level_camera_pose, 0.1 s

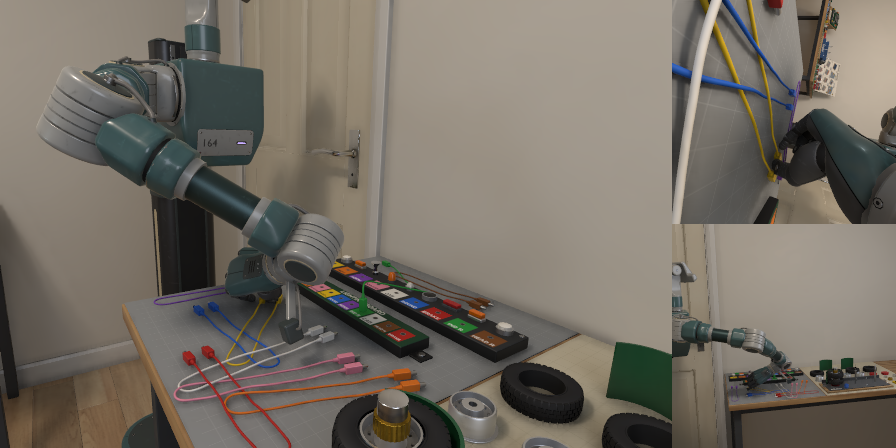R -122 281 678, 5 61 79, -100 0 7, 7, tips 15 31 124, 16 63 125, 6 43 74, -10 40 66, -22 39 60. Base. Camera 293, 1 21 98, 100 -3 0
R470570419505561579400500507007t500500500i500500500m500500500r500500500l500500500 B500500500

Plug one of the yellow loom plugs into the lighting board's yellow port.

R470570419505561579400500507006t500501500r500500499
